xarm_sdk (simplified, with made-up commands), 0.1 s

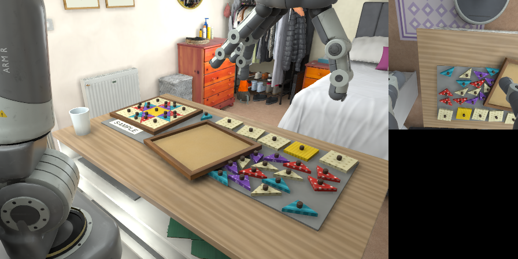R 393 -279 410, 0 0 -100, 0 100 0, 143, tips 0 -85 177, 30 124 157, 0 81 179, -30 124 157. Base. Camera -46 -461 533, 67 59 -44, 66 -75 -1
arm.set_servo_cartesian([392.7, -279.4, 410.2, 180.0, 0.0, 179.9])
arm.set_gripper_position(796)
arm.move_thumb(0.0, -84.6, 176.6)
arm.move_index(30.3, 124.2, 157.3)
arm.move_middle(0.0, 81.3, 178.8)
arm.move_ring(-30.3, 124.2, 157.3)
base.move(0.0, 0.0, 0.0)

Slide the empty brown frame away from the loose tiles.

arm.set_servo_cartesian([405.0, -263.1, 396.3, 179.5, 0.2, 179.4])
arm.set_gripper_position(709)
arm.move_thumb(0.0, -75.6, 175.6)
arm.move_index(30.3, 124.5, 157.5)
arm.move_middle(0.0, 71.3, 177.8)
arm.move_ring(-30.3, 124.5, 157.5)
